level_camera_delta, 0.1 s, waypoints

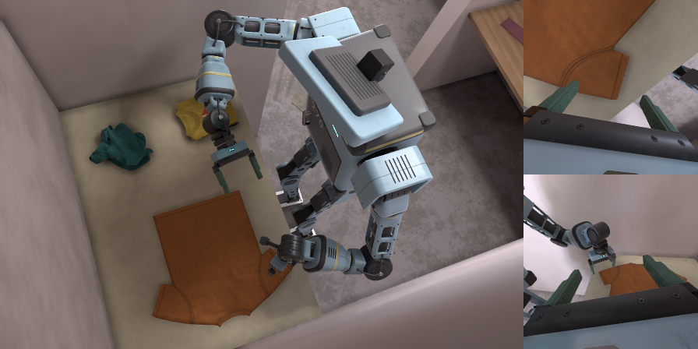R 85 1347 493, 44 29 -85, -84 -18 -51, 110. L 239 1598 299, 0 100 0, 63 0 78, 110. Base. Camera 1670, 10 93 36, 99 -11 0

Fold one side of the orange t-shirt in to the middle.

R390530470499566445500 L500501500500500500500 B500500500
